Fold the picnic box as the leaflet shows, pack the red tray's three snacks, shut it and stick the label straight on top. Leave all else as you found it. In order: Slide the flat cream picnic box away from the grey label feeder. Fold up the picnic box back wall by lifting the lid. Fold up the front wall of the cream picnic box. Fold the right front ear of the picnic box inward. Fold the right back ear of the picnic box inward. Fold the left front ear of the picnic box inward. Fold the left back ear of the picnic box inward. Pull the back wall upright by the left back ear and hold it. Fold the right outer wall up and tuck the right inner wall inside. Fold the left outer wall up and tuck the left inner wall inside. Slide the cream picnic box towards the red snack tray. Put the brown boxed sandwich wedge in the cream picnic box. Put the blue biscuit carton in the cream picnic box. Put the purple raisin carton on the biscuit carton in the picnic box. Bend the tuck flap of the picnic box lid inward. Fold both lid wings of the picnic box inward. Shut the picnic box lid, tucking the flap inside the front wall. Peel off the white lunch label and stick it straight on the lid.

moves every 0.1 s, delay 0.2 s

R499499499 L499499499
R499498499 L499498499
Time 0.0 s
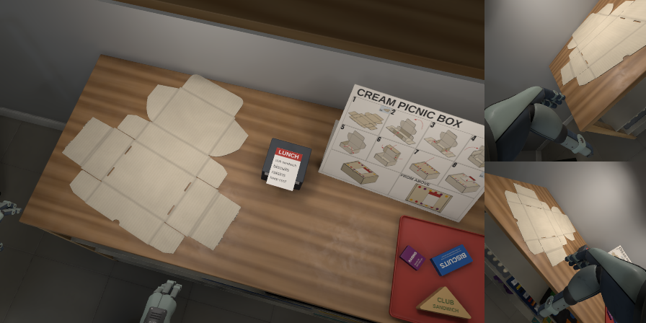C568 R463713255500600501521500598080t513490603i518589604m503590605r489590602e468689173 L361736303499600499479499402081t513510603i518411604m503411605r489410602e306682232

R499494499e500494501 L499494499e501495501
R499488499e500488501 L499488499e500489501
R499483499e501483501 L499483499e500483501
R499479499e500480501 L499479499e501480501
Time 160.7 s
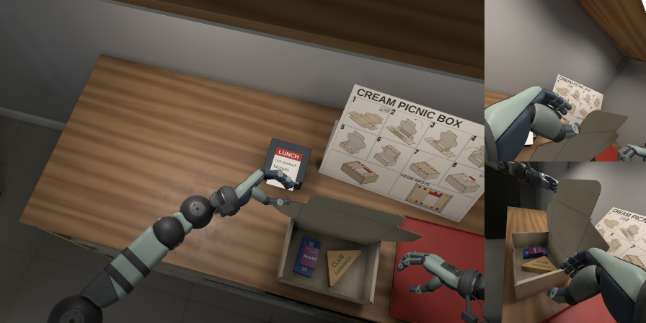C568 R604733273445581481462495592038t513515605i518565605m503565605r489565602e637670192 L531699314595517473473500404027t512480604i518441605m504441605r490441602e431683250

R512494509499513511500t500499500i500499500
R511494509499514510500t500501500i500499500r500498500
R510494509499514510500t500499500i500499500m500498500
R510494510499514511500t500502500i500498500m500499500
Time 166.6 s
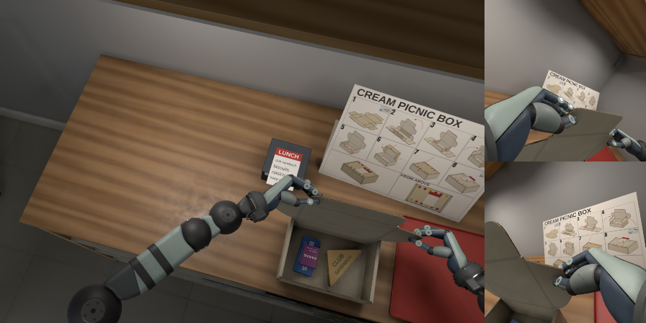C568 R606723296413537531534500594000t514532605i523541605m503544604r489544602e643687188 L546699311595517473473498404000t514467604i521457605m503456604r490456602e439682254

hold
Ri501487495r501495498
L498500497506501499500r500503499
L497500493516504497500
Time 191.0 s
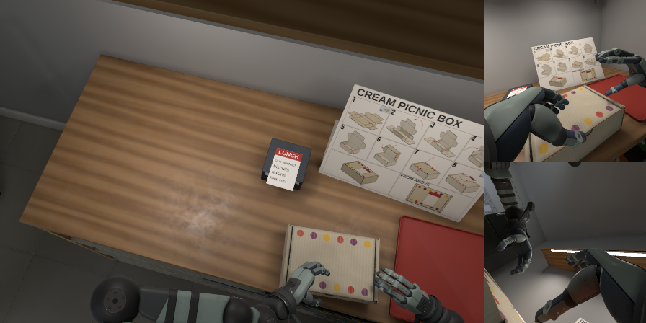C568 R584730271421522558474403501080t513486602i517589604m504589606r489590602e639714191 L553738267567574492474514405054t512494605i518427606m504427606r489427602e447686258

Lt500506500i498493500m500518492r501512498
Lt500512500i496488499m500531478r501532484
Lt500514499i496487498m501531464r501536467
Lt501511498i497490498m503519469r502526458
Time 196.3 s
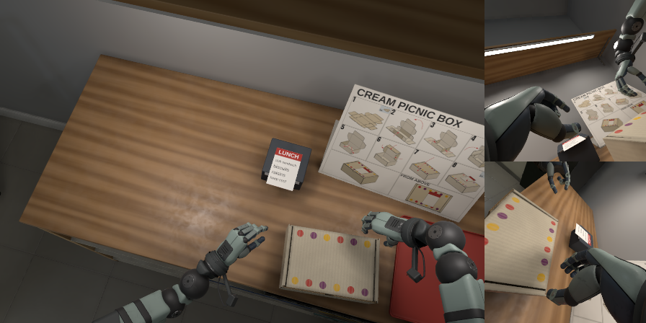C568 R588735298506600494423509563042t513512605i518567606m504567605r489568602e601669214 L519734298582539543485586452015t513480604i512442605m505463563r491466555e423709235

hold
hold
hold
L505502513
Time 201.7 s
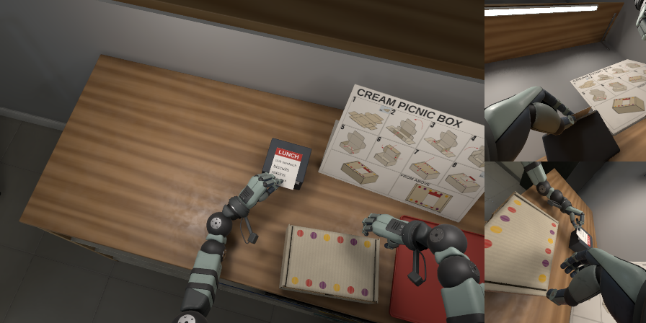C568 R588734297506600495423508563042t513512605i518567606m504567605r489568602e602669214 L532748338581538544485587453000t513466603i514458605m505463554r491465550e470728244

L497467483r500499498e457471506
L499465476
L502463469
L509468464500499500500
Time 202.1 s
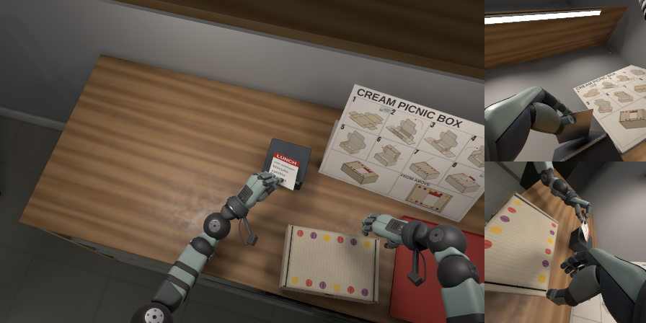C568 R588733297506600495423508563042t513512605i518567606m504567605r489568602e602669214 L531735332581538544485587452000t513466603i514458605m505462553r491464547e450715247

L518477459499498500500
L526488457499498500500
L530494458499498500500
L531498458499497500500e509508502
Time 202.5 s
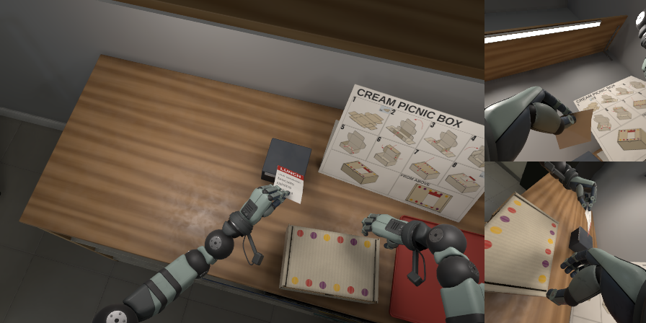C568 R588733297506600495423508563042t513512605i518567606m504567605r489568602e602669214 L534724319580539545486586451000t513465603i514458605m505462553r491464547e440707246

L531499458500497500500
L530499458500497500500
L530498457499497500500
L530498459499496500500
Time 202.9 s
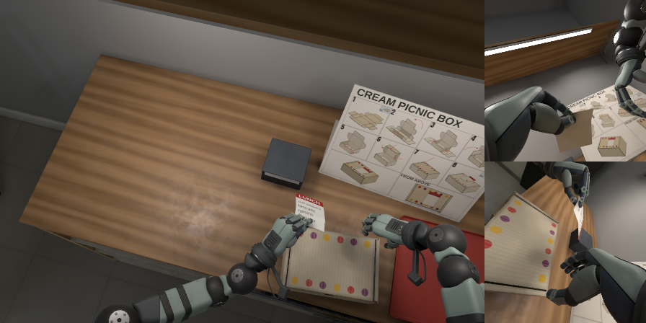C568 R588734297506600495423508563042t513512605i518567606m504567605r489568602e601669214 L547722301578539549488586450000t513465603i514458605m505462553r491464547e443709247

L529499461499496500500e532520502
L520500472e525516500
L509499486
hold
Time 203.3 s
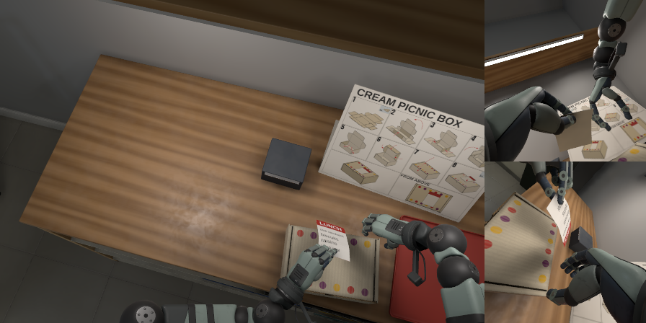C568 R588734297506600495423508563042t513512605i518567606m504567605r489568602e601669214 L561722282575541552491585447000t513465603i514458605m505462553r491464547e457717248

L499500499
hold
hold
L499511497500499500500t504482492i503517491
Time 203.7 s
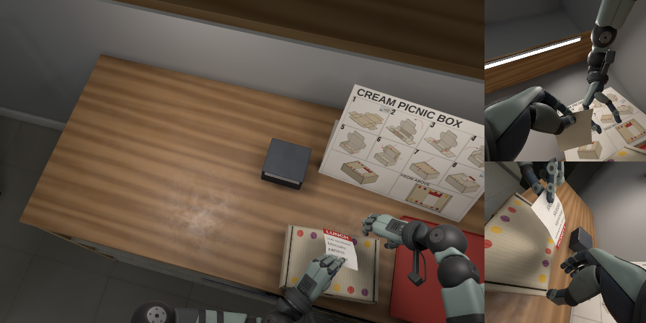C568 R588734297506600495423508563042t513512605i518567606m504567605r489568602e601669214 L562722280575540553491585448000t513465603i514458605m505462553r491464547e458717248

L498523495
L498526493
L497526491
L497522489
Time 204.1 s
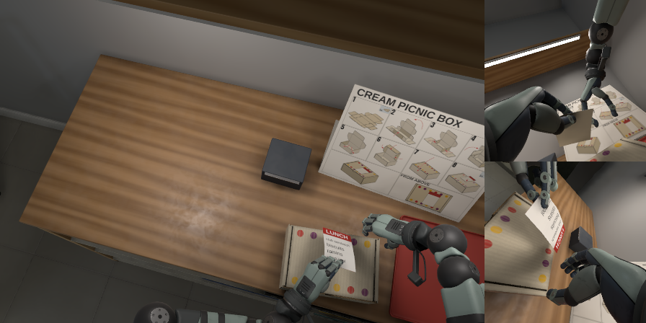C568 R588734297506600495423508563042t513512605i518567606m504567605r489568602e601669214 L561727279574540553492585447000t513465603i515458605m505462553r491464547e459720247

L498520488
L498518489
L498516491
L499511494
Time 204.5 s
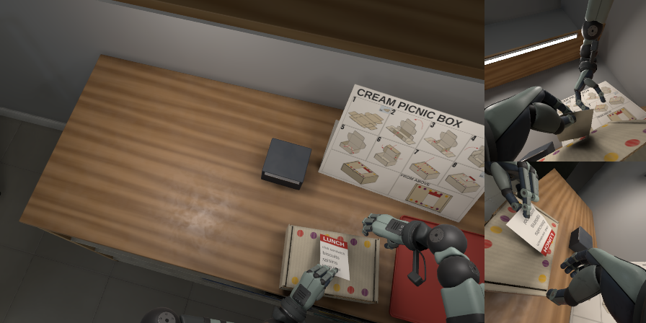C568 R588734297506600495423508563042t513512605i518567606m504567605r489568602e602669214 L560737276574540553492585447000t513465603i515458605m505462553r491464547e461726244

hold
hold
hold
hold
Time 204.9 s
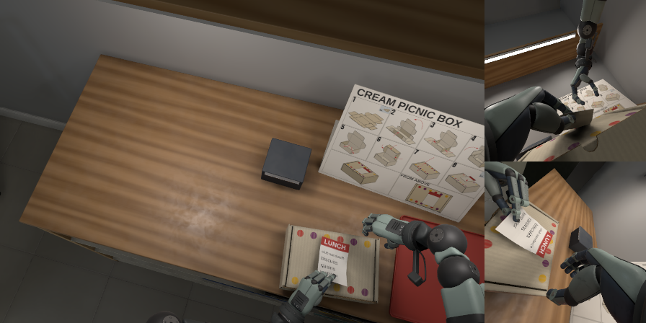C568 R588734297506600495423508563042t513512605i518567606m504567605r489568602e601669214 L560742273574540553492585448000t513465603i515458605m505462553r491464547e461730243

hold
L499500499
hold
L499499499
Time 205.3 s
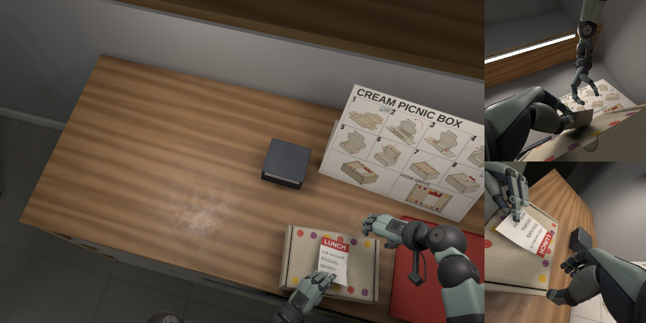C568 R588734297506600495423508563042t513512605i518567606m504567605r489568602e601669214 L560742273574540553492585447000t513465603i515458605m505462553r491464547e461729243

L499499499
hold
L499499499500499500500e500504498
L500499498500497500500e503509495
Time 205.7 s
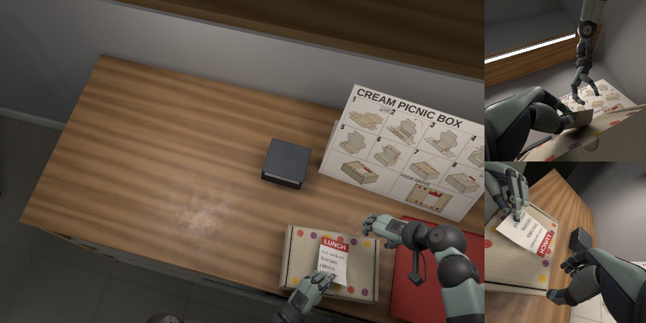C568 R588734297506600495423508563042t513512605i518567606m504567605r489568602e601669214 L560742273574540553492585447000t513465603i515458605m505462553r491464547e461729243

L501499498500495500500e506512494
Le505510494
Lt505483492i503518490
Le500504497
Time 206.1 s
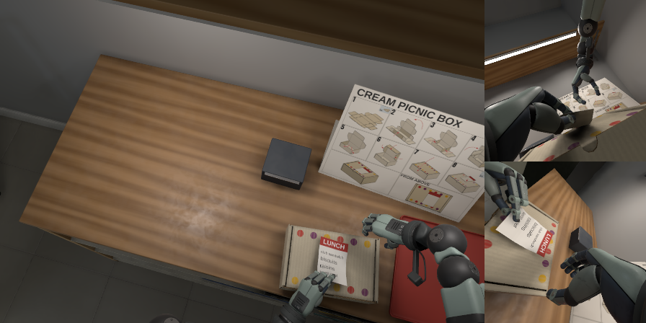C568 R588734297506600495423508563042t513512605i518567606m504567605r489568602e601669214 L560742273572541556494585447000t513465603i515458605m505462553r491464547e462733241

hold
hold
R478504494
R457510490
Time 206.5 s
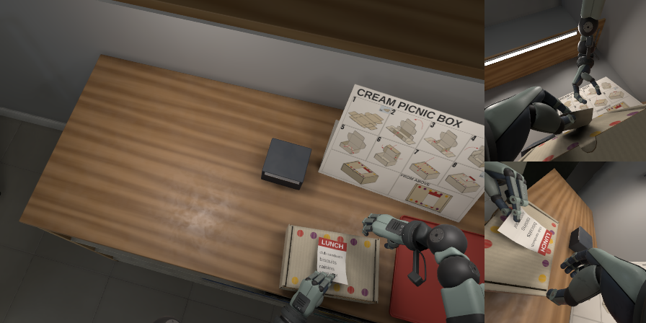C568 R588734297506600495423508563042t513512605i518567606m504567605r489568602e601669214 L560742273571540557495585447000t514465603i514458605m505462553r491464547e462734240

R450511489 L499499498501499500500
R453512490
R466517492 L500500499500500500500
R479523493
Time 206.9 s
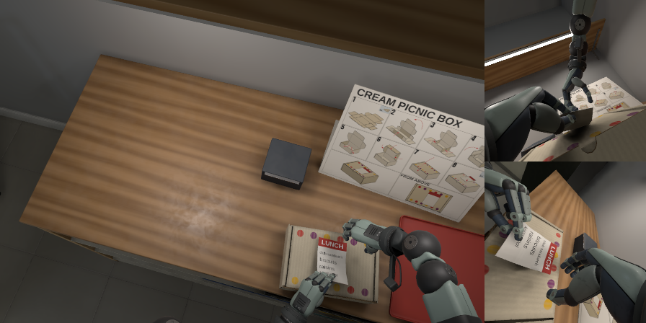C568 R574737294507600495423508563042t513512605i518567606m504567605r489568602e599665214 L560742273571540558495585447000t514465603i514458605m505462553r491464547e463734240

R490522496
R497515498 Lt503487495i503514494
R500509498 Lt501496498i501505498
Lt499500500i500499500
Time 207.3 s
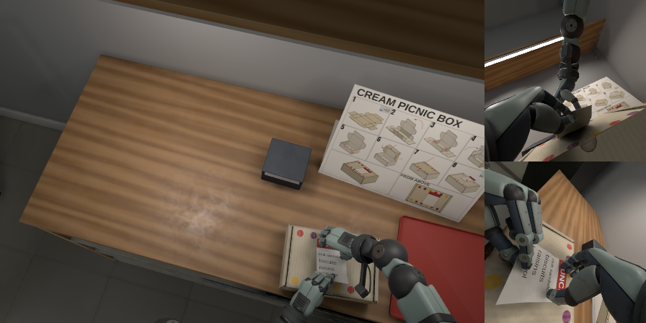C568 R563746292506600495423508563040t513512605i518565605m504565605r489567602e596668216 L560742273571540558495585447000t514465603i514458605m505462553r491464547e463734240

Ri500503500m500503501 Lt500501500
Ri500504500 Lt500501500i500499500
Rm499504501
Ri500505501 Lt501503500i500497500
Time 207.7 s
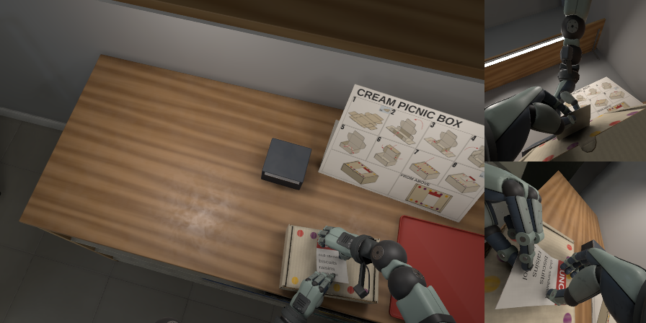C568 R563746292505600496423506563040t513512605i517564605m504565605r489567602e596668216 L560742273571540558495585447000t513466603i514456605m505462553r491464547e463734240

Rm499505502 Lt501508500i499492500m500501502r500501502
Ri501505501 Lt501513500i499489500m500502504r500502505
Ri501506501m500505502 Lt501513500m500501506r500502506
Lt500511500m500500504r500502505
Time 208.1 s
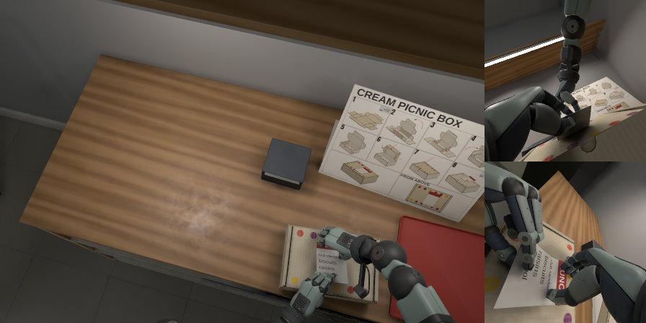C568 R563746292505600497423506563040t513512605i517565605m503565604r489567602e596668216 L560742273571540558495585447000t513470604i514453605m505463553r491464547e463734240

Rm500506502 Lm500500503r500500504
Ri501507501 Lt501504501m500500502r500500503
Lt502501501
Rm499506502 Lm500500502
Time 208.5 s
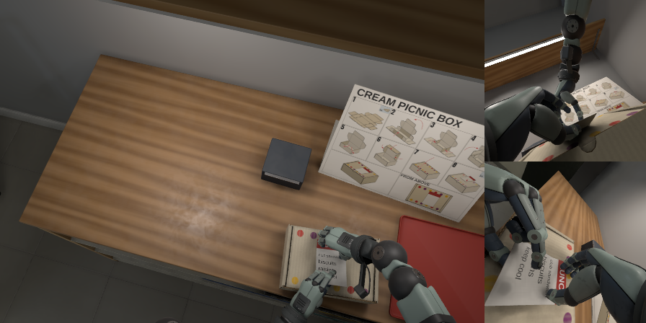C568 R563746292505600497423506563041t513512605i518565605m504565605r489567602e596668216 L560742273571540558495585448016t512483604i513445605m505464559r491466553e463734240

Ri500507501m499506502 Lt503498500m500500502
Lt503497500
Ri500508500 Lt503496500
Rm499506501 Lt501496500m500499501
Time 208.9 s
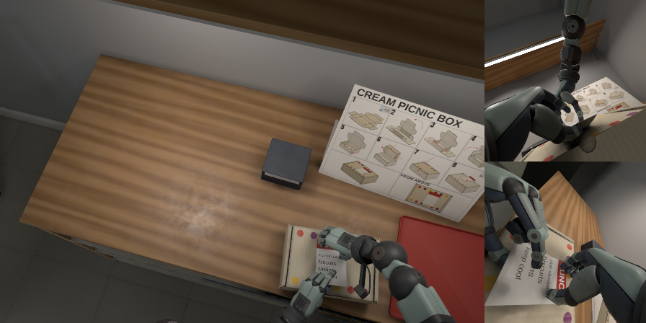C568 R563746292505600497423506563041t513512605i518565606m504566605r489567602e596668216 L560742273571540558495585448017t512484604i513444605m506464561r491466555e463734240

Lt499496500
hold
L499500501
L499501502
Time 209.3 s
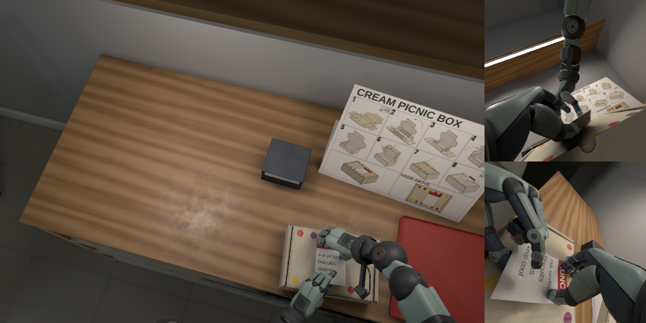C568 R563746292505600497423506563042t513512605i518567605m503567605r489567602e596668216 L560742273571540558495585447013t514479604i513444605m506463562r491466555e463734240

hold
Ri501506500
hold
Rm500506502
